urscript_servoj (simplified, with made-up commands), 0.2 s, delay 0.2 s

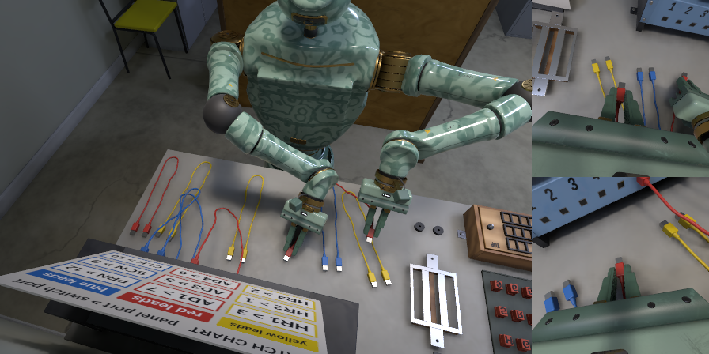R joints 114 -11 -120 87 86 -97 -27, 584 49 15, 73 -20 -65, -26 -96 0, 14. L joints 135 59 -124 132 82 -71 -86, 524 238 92, 58 -7 -81, -11 -99 0, 14. Torso joints 215. Base. Camera 901 68 805, -55 -14 -82, -22 97 -2
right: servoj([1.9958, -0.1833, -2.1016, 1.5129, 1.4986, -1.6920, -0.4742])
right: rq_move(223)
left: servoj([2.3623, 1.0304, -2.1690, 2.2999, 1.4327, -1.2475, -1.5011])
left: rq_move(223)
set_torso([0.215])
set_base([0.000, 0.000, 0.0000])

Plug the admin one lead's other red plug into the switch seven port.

right: servoj([2.1525, -0.1364, -1.9913, 1.6005, 1.6534, -1.7652, -0.5060])
right: rq_move(255)
left: servoj([2.4326, 1.0303, -2.1403, 2.2890, 1.5523, -1.2839, -1.5427])
left: rq_move(255)
